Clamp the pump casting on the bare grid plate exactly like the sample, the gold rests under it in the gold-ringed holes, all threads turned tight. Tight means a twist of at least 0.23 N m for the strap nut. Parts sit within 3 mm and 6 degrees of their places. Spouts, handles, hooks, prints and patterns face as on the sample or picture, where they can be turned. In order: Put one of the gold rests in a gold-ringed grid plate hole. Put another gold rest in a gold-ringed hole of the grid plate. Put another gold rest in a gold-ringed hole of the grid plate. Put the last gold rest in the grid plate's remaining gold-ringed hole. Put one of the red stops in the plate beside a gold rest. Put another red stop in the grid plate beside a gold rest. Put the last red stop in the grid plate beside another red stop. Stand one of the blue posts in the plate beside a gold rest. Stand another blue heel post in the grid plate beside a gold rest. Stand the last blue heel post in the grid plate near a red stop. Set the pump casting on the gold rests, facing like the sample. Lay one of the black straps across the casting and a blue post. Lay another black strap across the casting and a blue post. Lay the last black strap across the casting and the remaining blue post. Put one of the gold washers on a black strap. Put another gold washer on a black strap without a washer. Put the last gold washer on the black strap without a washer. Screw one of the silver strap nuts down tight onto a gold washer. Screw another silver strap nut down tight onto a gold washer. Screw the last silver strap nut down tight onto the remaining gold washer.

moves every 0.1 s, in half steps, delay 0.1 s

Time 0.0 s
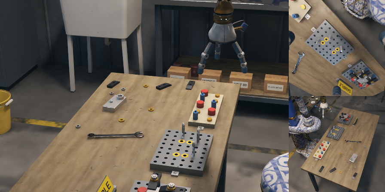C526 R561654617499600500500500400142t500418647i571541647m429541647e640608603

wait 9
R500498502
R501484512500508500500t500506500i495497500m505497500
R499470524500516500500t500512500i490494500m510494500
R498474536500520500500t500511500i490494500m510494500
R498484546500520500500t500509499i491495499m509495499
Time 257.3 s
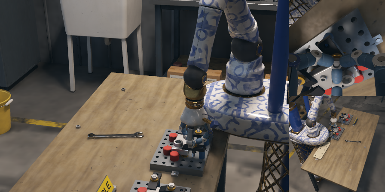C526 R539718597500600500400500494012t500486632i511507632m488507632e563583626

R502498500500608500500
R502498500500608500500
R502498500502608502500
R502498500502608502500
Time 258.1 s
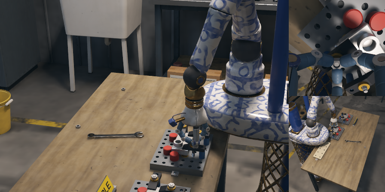C526 R539718597500600500504500600012t500486632i512507632m488507632e573584618

R500498500502568500500t500499500i500501500m499500500
R500498500500538500500t500498500i501501500m499501500
Rt500498500i501501500m498501500
R500500500500502500500t500498499i502501499m498501499
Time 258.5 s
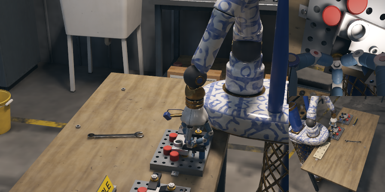C526 R539718597500600500545500589015t500484632i513508632m487508632e577585615

Rt500496500i504502500m496502500
Ri505502500
Rt500497501i503502501m497501501
R502500502500494500500i502501500
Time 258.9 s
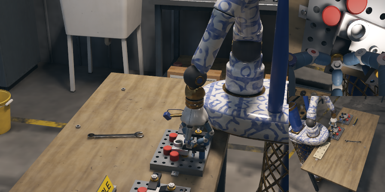C526 R539718597500600500545500589023t500480632i517510632m483510632e577585615

R502500502500472500500
R500500502500444500500m499500500
R500498502500418498500
R500498500500400498500
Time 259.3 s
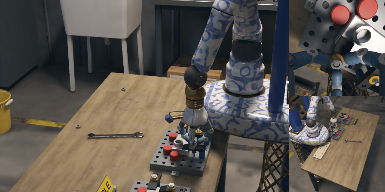C526 R539718597500600500516500599025t500479632i518511632m482510633e575585616

R500500500500392500500
R500500500500390500500
R500498500500392498500
R500498500500392498500
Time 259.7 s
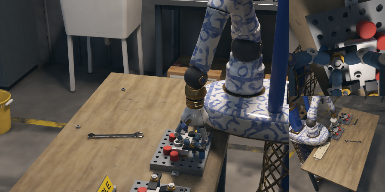C526 R539718597500600501439499579026t500479633i518511632m482510633e570584620

R500500500498390498500
R500500500498392498500
R498500500500392498500
R500500500500392498500
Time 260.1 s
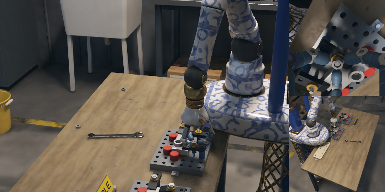C526 R539718597500600500400500508026t500479633i518511632m482510633e565583625

R500500500500390498500
R500500500500392498500
R500500500500392498500
R500500500500390500500
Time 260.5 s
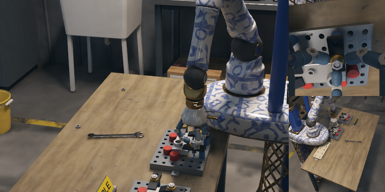C526 R539718597500600501427501431026t500479633i518511632m482510633e560583629

R500500500500390498500
R500498500500392498500
R500498502500392498500
R500500502500392498500e480504518
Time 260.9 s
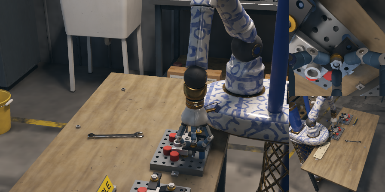C526 R539718597500600501503501400026t500479633i518511632m482510633e555584633

R500500500500392498500
R500500500500392498500
R500500502498390498500
R500500502498390498500
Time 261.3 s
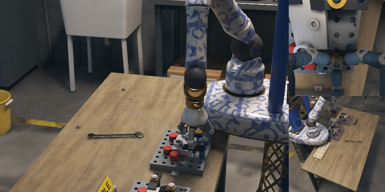C526 R539718597500600501576500435026t500479633i518511632m482510633e549586638

R502500500500392500500
R502500500500392500500
R500500500500392498500
R500500502500392498500
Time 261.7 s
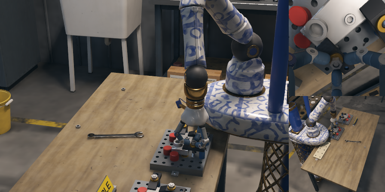C526 R540718597500600500599500513026t500479633i518511632m482510633e543588643

R500500500500390498500
R500500500500394500500t500503500i498499500m502499500
R500500500500410500500t500505500i496498500m504498500
R500498502500430498500m504498500
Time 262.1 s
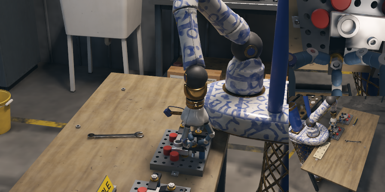C526 R539718597500600501559500581024t500481633i518510632m483510633e536592649

R500498502500462498500t500504500i496498500m504498500
R502500500498488500500t500499500i496497500m504498500
Ri496497500m504498500
R500500500500500500500i496497500m504497500
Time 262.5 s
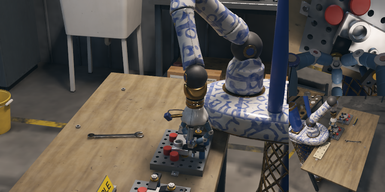C526 R539718597500600500538500593015t500483633i513508633m487508633e534594651

Rt500502499i498499499m502499499
R500500500t500507496i493496494m507496494
R500500500500506500500t500510494i488493490m512493490
R500500500500528500500t500510494i487493490m513493490
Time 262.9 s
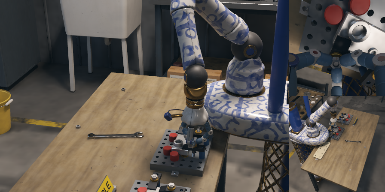C526 R539718597500600500538500592013t500484632i512507632m488506632e534594651

R500498500500556500500t500508495i489494492m511494492
R500498500500582502500
R498498500500600502500t500509494i487493490m513493490
R498498500500608502500t500510493i486492489m515492488
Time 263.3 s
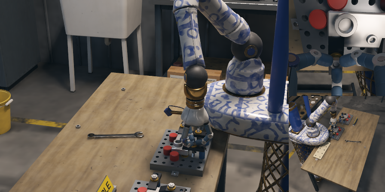C526 R540718597500600500577500564012t500485632i511507632m489507632e537592648

R498500500500610500500t500512493i484491488m516491487
R498498500500610500500
R498498502502610502500
R500500502502608502500t500511492i484490487
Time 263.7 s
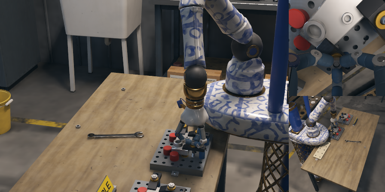C526 R539718597500600500599500486012t500486632i511507632m489507632e543588643

R500500502500610502500
R500500502500610500500
R500500502500610500500
R500500502500610502500
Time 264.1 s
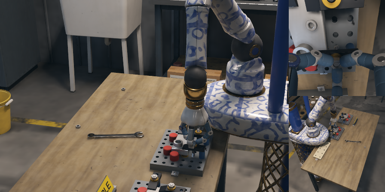C526 R539718597500600500556500417012t500485632i511507632m489507632e549586638

R500500502502610502500
R500500502502608500500
R500500502500608500500
R502500502500610502500
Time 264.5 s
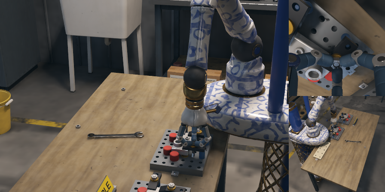C526 R539718596500600500476500403012t500485632i512507632m489507632e555584633

R502500502500610502500
R502500502500608500500
R502500502502608500500
R502500502502610500500
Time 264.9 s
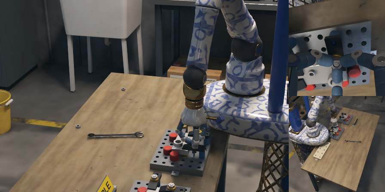C526 R539718597500600500412500453012t500485632i511507632m489507632e560583629

R502500502500610502500
R502500502500608502500
R504500500502608500500
R502500500502610500500
